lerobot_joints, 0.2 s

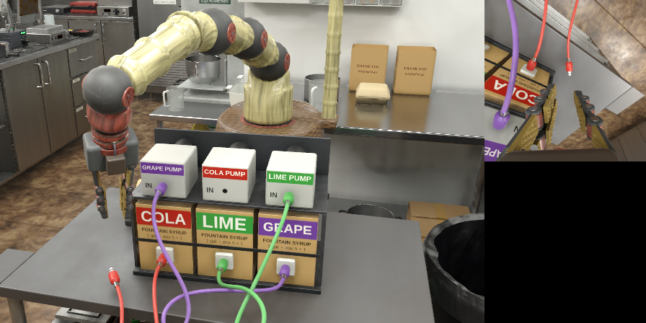R joints 5 64 3 34 -13 93 -44, 799 -130 217, -26 -20 -94, 64 -77 -2, 28. Torso joints 293. Base. Camera 1619 381 697, -89 -26 -38, -28 96 0
{"j1.pos": 5.1, "j2.pos": 63.6, "j3.pos": 3.4, "j4.pos": 33.9, "j5.pos": -12.9, "j6.pos": 93.0, "j7.pos": -44.3, "grip.pos": 21, "t1.pos": 293.3, "forward.pos": 0.0, "left.pos": 0.0, "turn_left.pos": 0.0}

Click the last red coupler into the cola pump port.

{"j1.pos": 5.3, "j2.pos": 65.0, "j3.pos": 5.7, "j4.pos": 35.0, "j5.pos": -13.4, "j6.pos": 87.6, "j7.pos": -44.3, "grip.pos": 21, "t1.pos": 293.4, "forward.pos": -0.1, "left.pos": -0.1, "turn_left.pos": 0.0}
